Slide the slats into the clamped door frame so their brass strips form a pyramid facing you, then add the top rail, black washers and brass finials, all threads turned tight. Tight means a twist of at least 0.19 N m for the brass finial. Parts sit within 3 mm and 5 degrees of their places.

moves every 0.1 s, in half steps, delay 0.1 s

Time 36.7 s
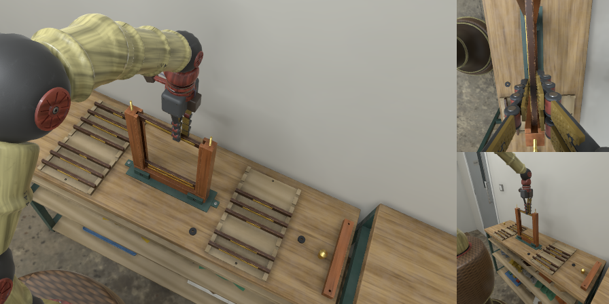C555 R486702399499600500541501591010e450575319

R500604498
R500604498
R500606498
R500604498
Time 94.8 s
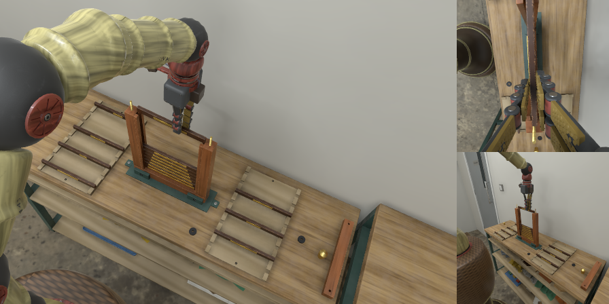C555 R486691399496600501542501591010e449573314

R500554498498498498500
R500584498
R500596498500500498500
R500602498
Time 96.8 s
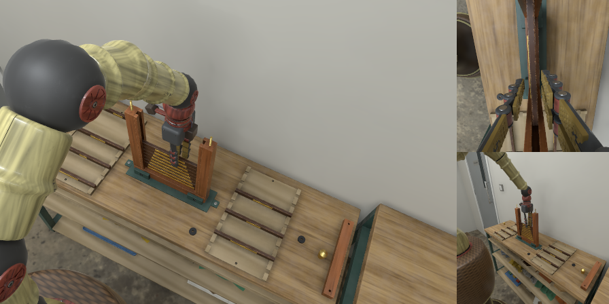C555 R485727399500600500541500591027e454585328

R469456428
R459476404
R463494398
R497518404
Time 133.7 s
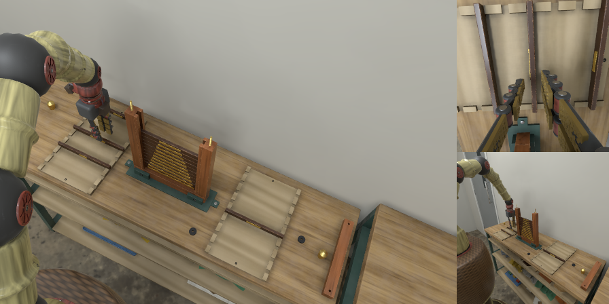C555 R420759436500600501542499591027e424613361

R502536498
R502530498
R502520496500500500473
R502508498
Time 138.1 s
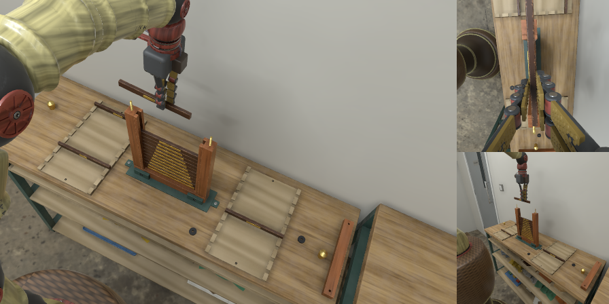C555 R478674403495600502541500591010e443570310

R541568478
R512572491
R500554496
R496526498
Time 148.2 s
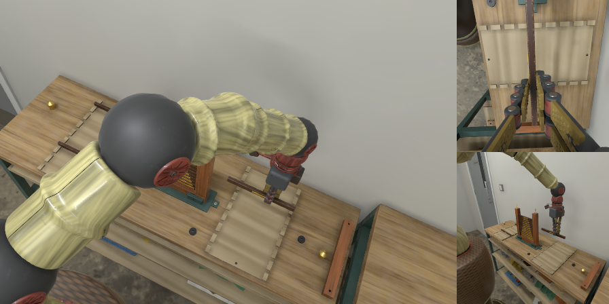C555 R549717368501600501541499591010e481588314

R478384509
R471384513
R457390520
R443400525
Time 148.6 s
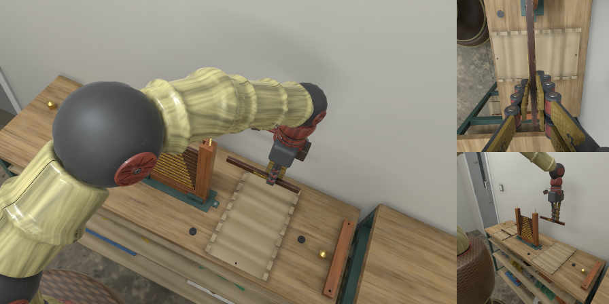C555 R546694370501600501541499591010e472579309

R424418534500500502500
R412434540500500504500
R402454543
R398468547502500504500
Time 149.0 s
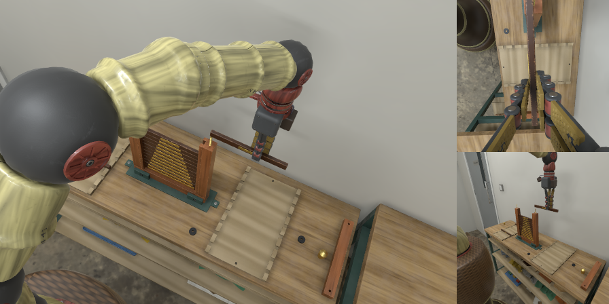C555 R530676378500600501541500591010e460572306

R394484547502500504500
R394492547502500504500
R392496547502500504500
R394498547
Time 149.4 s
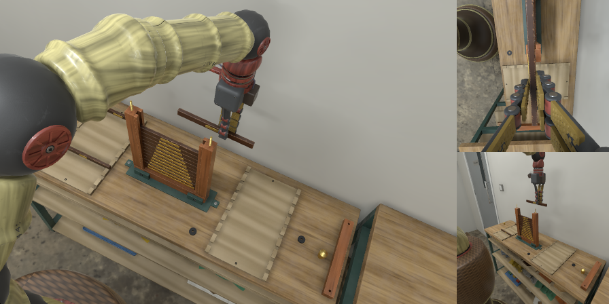C555 R511673387499600501541500591010e453570306

R394502547502500504500
R400512543504500504500
R426542532
R459570516502500504500
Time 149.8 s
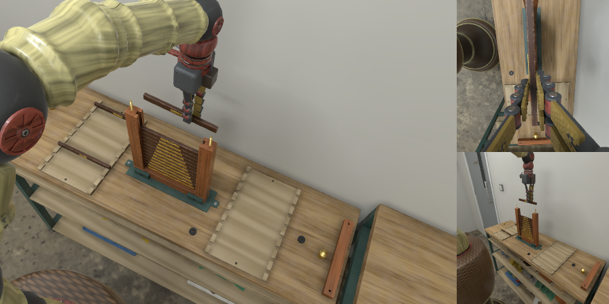C555 R490675397497600502541500591010e447569307

R488574503
R504554498
R506526496
hold
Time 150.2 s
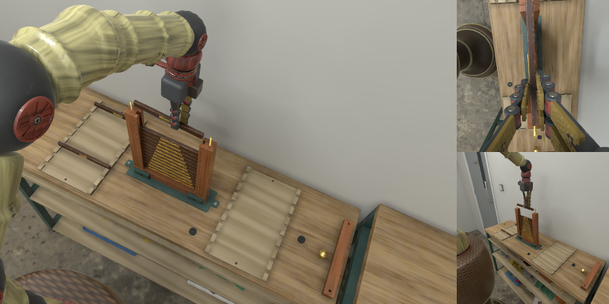C555 R485688399495600502541500591010e448572312

hold
hold
hold
hold
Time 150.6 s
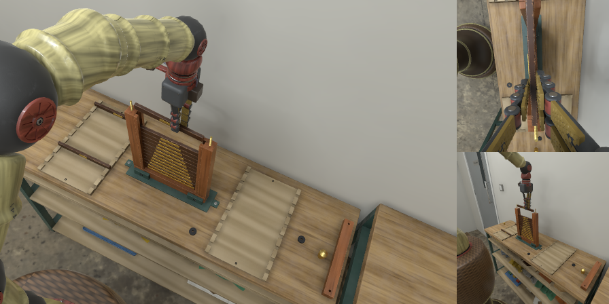C555 R485689399495600503541500591010e448572312

hold
R504498496
hold
hold
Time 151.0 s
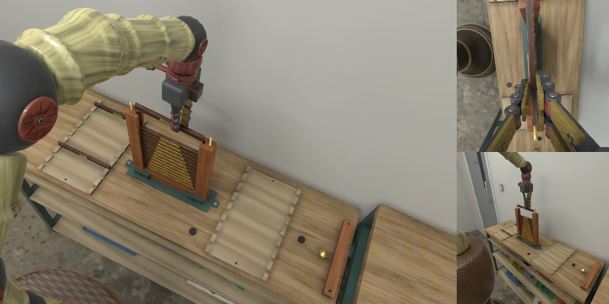C555 R485689399495600502541500591010e448572312

hold
R502506498
R502512498
R504512496
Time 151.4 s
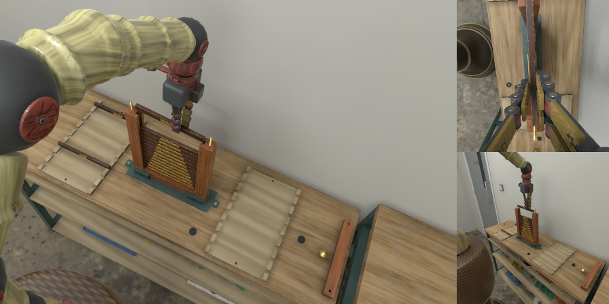C555 R485691399495600502541500591010e448573313

R506504496500500498500
R504502494498500494500
R500508496496500492500
R500526498
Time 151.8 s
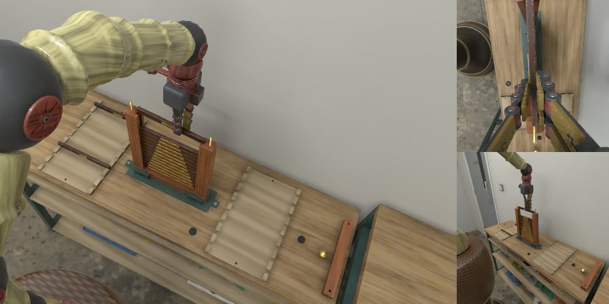C555 R486692399498600501541500591010e448573313

R500544498500500498500
R500554498500500498500
R500550498
R498536498
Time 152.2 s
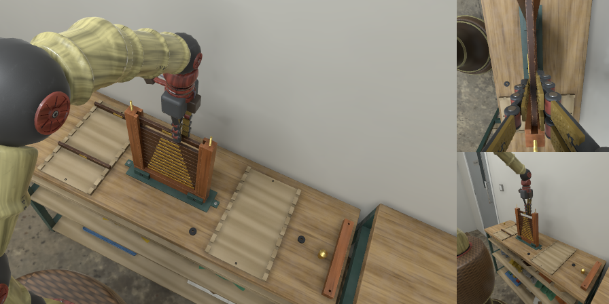C555 R486701399500600500541500591010e449575317

R500520498500500500517
R500506498
hold
hold
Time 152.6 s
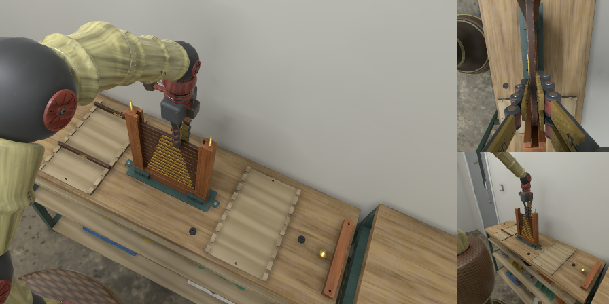C555 R486706399500600500541500591010e450577319

hold
R502498496
hold
hold
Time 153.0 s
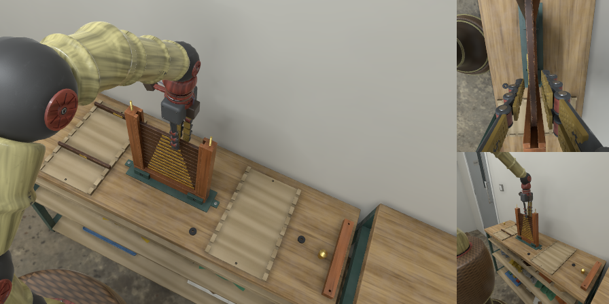C555 R486706399500600500541500591027e450577319

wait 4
R498496496
hold
hold
hold
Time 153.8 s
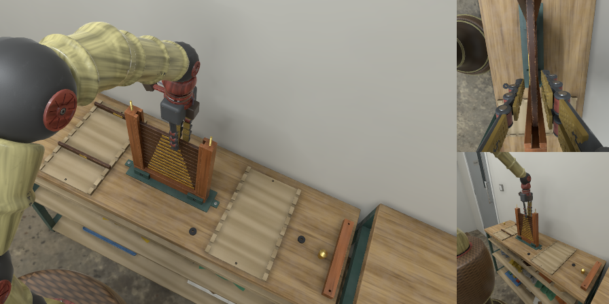C555 R485706399500600500541500591027e450577319

R502472498
R498450492
R482442465
R461458430
R446476409
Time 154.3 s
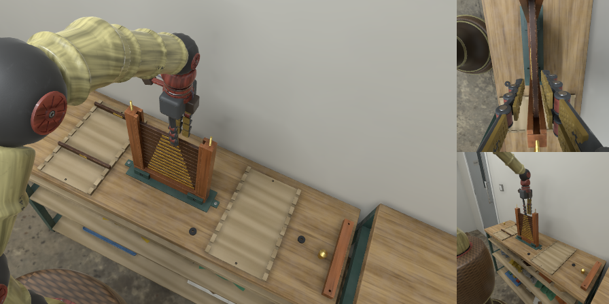C555 R484699397500600500541500591027e447574314

R439492407
R423516434
R409530471
R401544509
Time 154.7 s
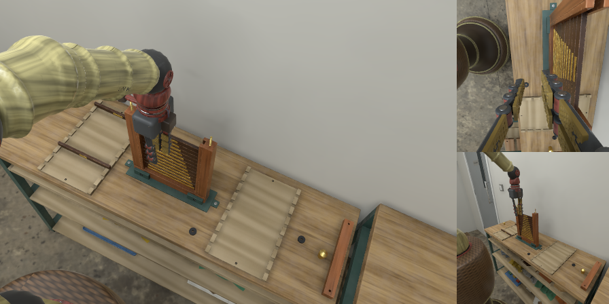C555 R471697380501600501541498591027e439568299

R402546531
R402548541
R402548541
R402548541
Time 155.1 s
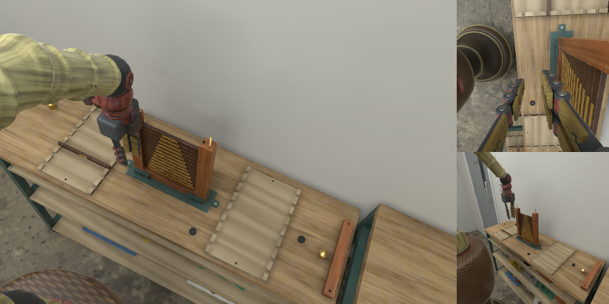C555 R449708386501600500541500591027e434572308

R406548543
R409550550
R419554558
R434558573
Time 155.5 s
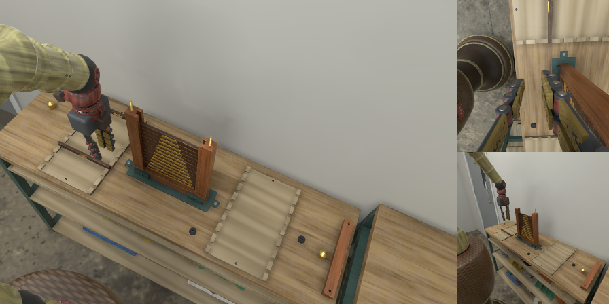C555 R430718395501600500541500591027e429578321

R452560584
R475558595
R495556598
R513554601
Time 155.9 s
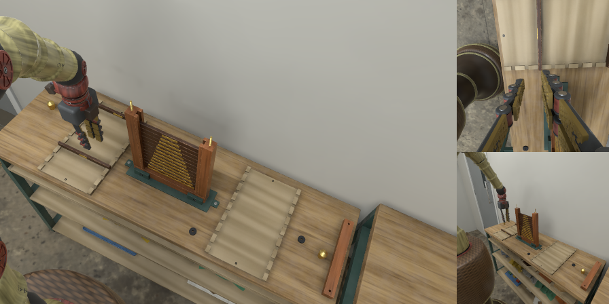C555 R422729410501600499541500591027e426587335

R521552601
R525550603
R525552601
R525552601
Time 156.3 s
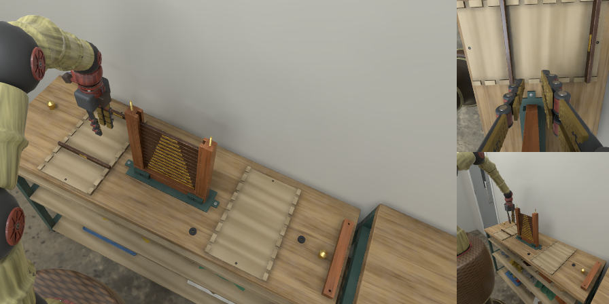C555 R425740431500600499541501591027e427601352

R525552601
R525548599
R524546591
R519534571
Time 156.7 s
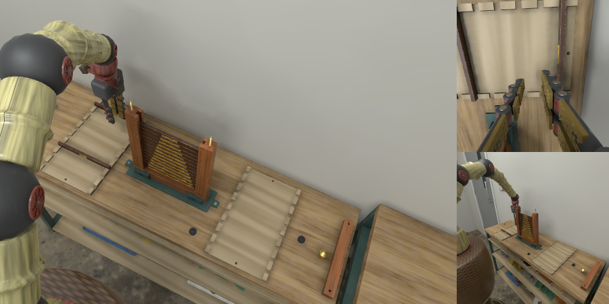C555 R430752454500600499541501591027e430623370

R514524549
R509510524
hold
hold
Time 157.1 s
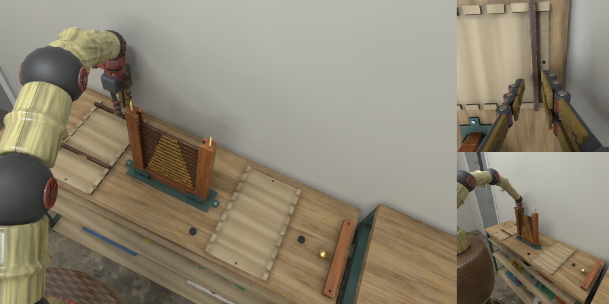C555 R432757463500600499541501591027e431630374

hold
R502510500
R502522500502502498500
R502536498
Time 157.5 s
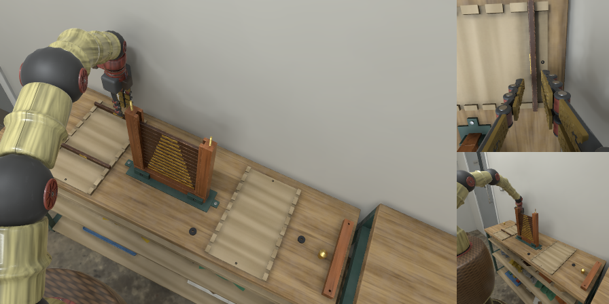C555 R432759463500600500541500591027e431632374

R500536498
R502528498
R502518498500500500473
R502508498
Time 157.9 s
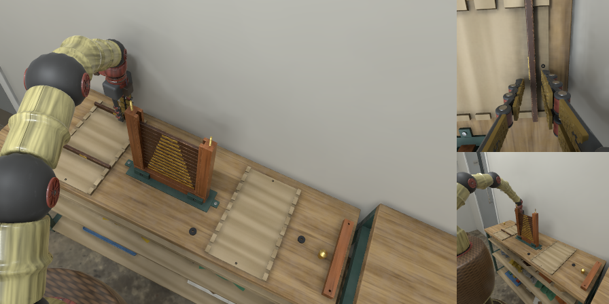C555 R432766463501600500542499591027e431636376

hold
hold
hold
hold
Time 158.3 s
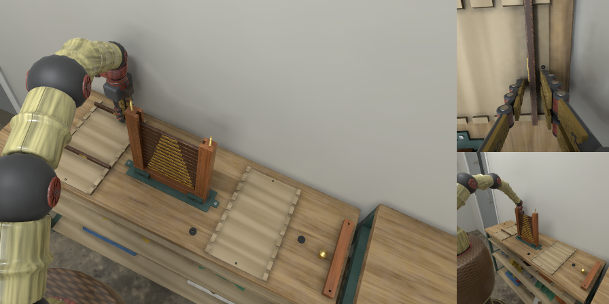C555 R432767463501600500542499591022e431637376

hold
hold
hold
R500472498
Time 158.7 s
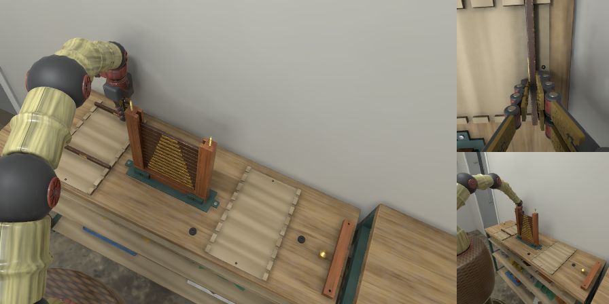C555 R432767463501600500542499591010e431637376

R500444496
R501408488
R501390476
R499380470
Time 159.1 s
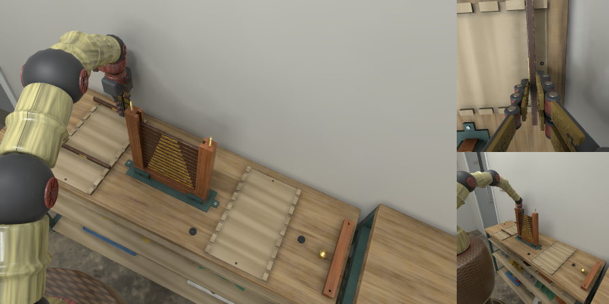C555 R432756462501600501542498591010e431625371

R500380468
R500382468
R502382468498500502500
R502380466
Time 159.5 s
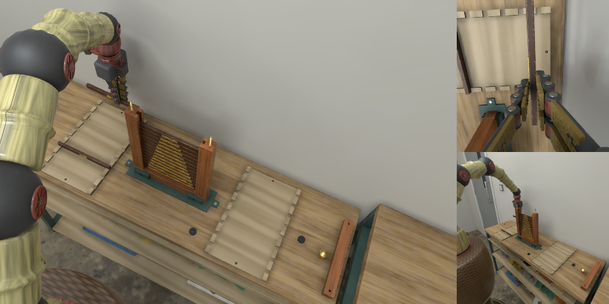C555 R432732456501600501542498591010e431608362

R502378466
R500378466
R502380466
R508384462
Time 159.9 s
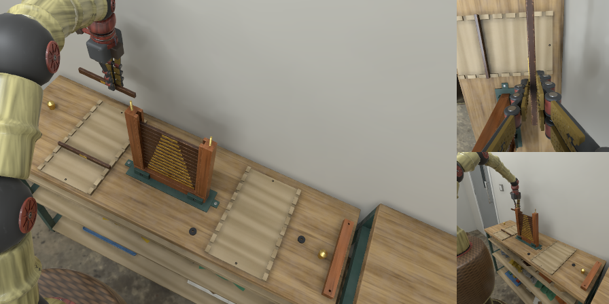C555 R432711451500600502542498591010e431597353

R516386457
R529392449
R541400440
R555416431498500502500
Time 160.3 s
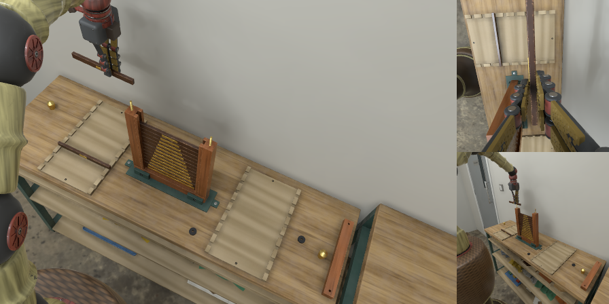C555 R435689443501600502542498591010e432585342

R570432427
R582452424500500502500
R590470424500500502500
R594484423500500502500
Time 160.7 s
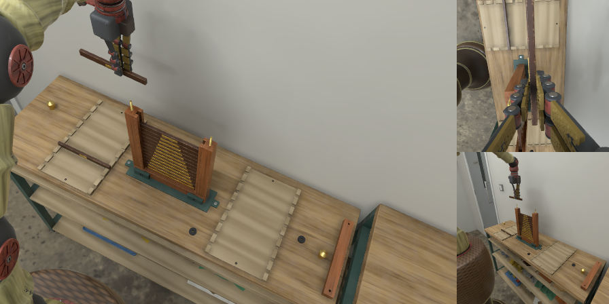C555 R448675429499600502542499591010e436576327

R594492423500500502500
R594496425500500502500
R596498425500500502500
R596500425
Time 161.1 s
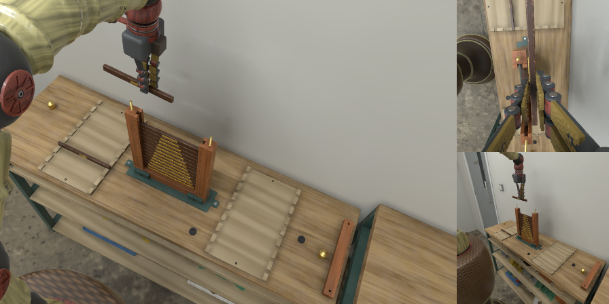C555 R469674412497600503542499591010e443571313

R592508426500500502500
R567538445
R540568466
R513576485
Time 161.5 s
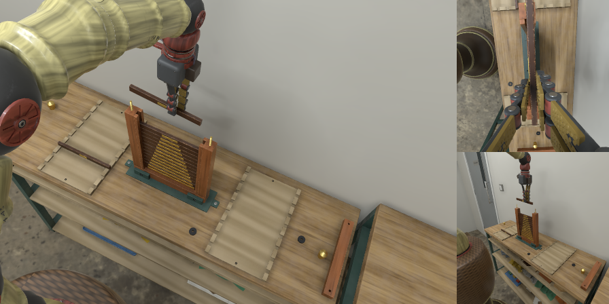C555 R484677400495600504542499591010e446570309

R502556496
R496526498
hold
hold
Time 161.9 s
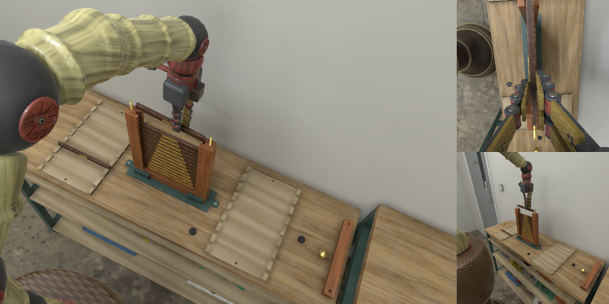C555 R485689399496600502542500591010e448572312

hold
R502498498500498500500
hold
R500504498500498500500
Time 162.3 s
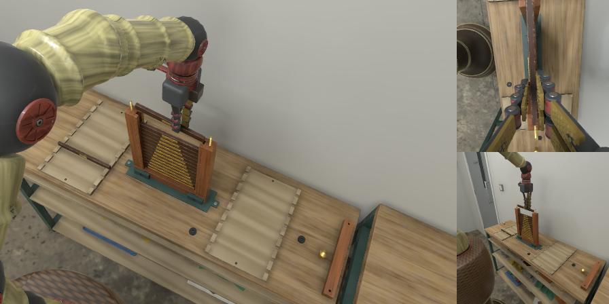C555 R485689399496600503541499591010e448572312

R500510498
R502510496
R506504494500500498500
R504502494498500496500
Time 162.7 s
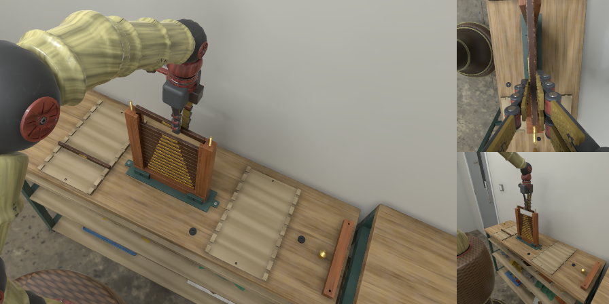C555 R485691399496600502541500591010e448573313

R502508496496500492500
R498520498
R498532498498500496500
R500534498
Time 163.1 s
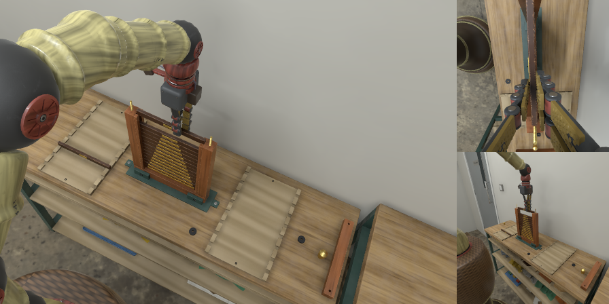C555 R486693399500600501540499591010e448573314

R500530498
R500518498
R500510496500500500517
R500502496
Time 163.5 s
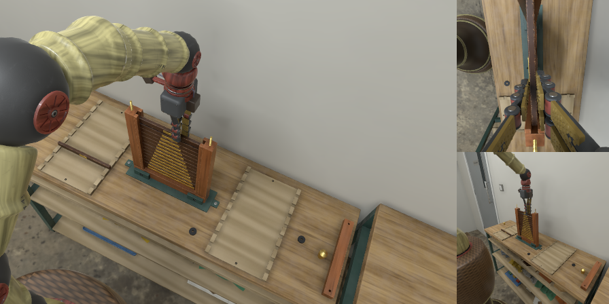C555 R485700399500600500541500591010e449575317

R500502496
hold
hold
hold
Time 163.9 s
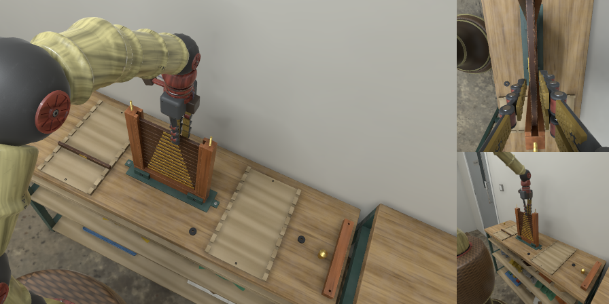C555 R485701399500600500540500591024e449576317

hold
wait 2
R500472498
R496448492
R482440463
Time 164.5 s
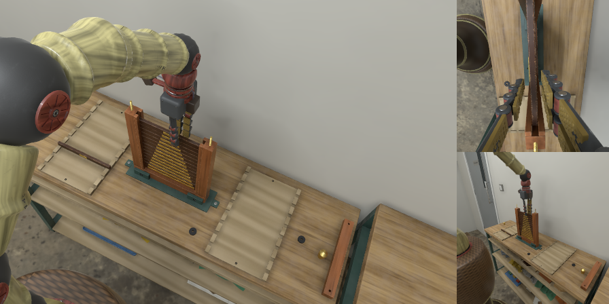C555 R485700399500600500540500591027e449575317

R461456428
R445476407
R437496407
R425526434
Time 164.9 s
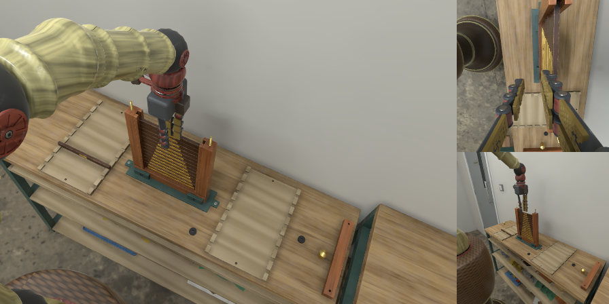C555 R478691387501600501541499591027e442569303

R415552472
R412568508
R413574528
R414574536
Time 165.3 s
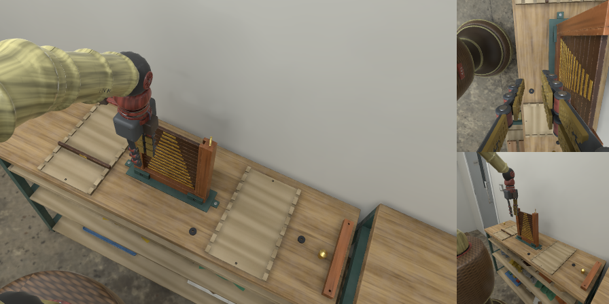C555 R462700380501600500541499591027e437569299

R414574536502500500500
R416572534
R416574534
R416574538
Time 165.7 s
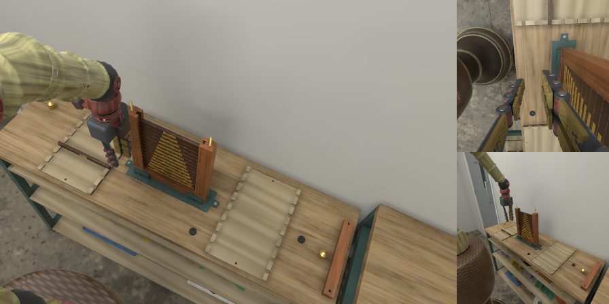C555 R445715387502600500540500591027e434574312

R416576538
R422576544
R428578548
R435580555
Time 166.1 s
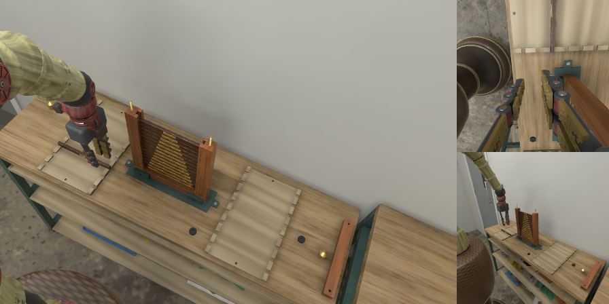C555 R426733397502600500540500591027e427586331

R441580561
R451578568
R461574566
R475558555504502502500
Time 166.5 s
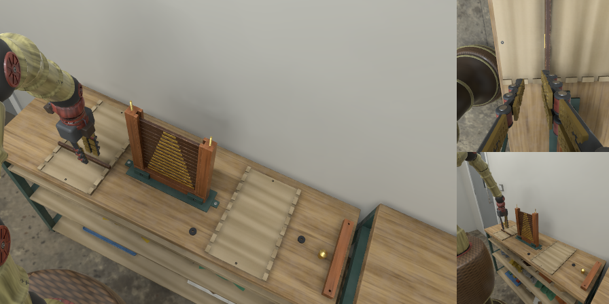C555 R415750410502600499541500591027e421600347

R486538539
R495516522
hold
hold
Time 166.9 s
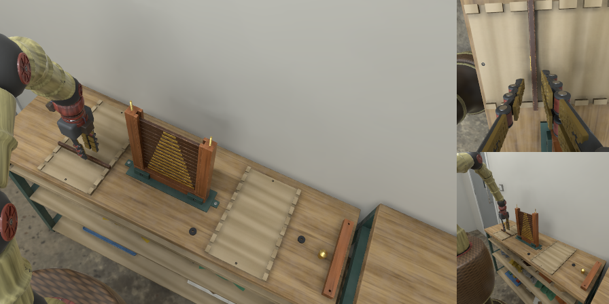C555 R412757417501600500541500591027e420605352

hold
R500510498
R502524500
R502536498
